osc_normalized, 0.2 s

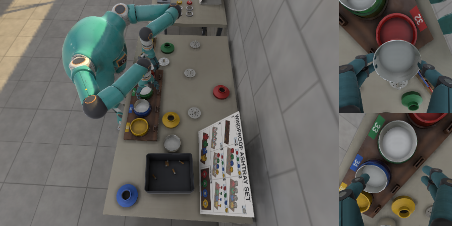R 379 -150 108, -6 5 -100, 58 82 1, 107, tips 0 -63 145, 12 61 147, -12 61 147. L 319 55 101, 0 1 -100, -90 43 0, 83, tips 0 54 145, 12 -46 146, -12 -46 147. Base. Camera 701 -698 992, -16 45 -88, 95 31 -1

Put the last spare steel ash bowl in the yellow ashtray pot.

[0.241, -0.246, -0.017, -0.008, -0.021, 0.000, -0.74, 0.000, 0.000, 0.000, 0.000, 0.000, 0.000, 0.000, 0.000, 0.000, -0.033, -0.039, 0.003, 0.000, 0.000, 0.000, -0.09, 0.000, 0.000, 0.000, 0.000, 0.000, 0.000, 0.000, 0.000, 0.000, 0.000, 0.000, 0.000]
